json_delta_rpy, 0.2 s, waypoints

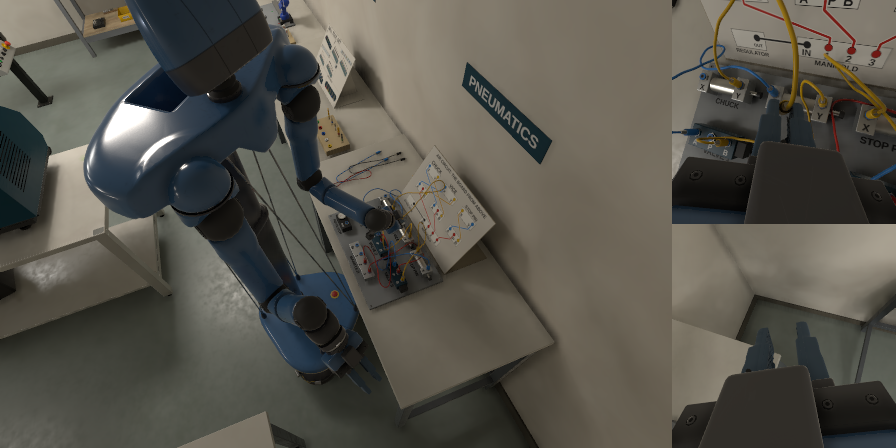R 504 -372 1217, 72 -26 -65, -34 -94 0, 26. L 380 267 961, 18 63 -75, 72 -61 -33, 11. Base. Camera 587 -537 2134, -30 49 -82, 91 39 -10

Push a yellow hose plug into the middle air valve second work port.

{"right": {"position": {"x": 0.1, "y": 0.2, "z": 0.0}}, "left": {"position": {"x": -14.8, "y": -44.7, "z": -20.7}, "rotation": {"roll": -4.9, "pitch": -9.7, "yaw": 0.2}, "grip": 0.00}}
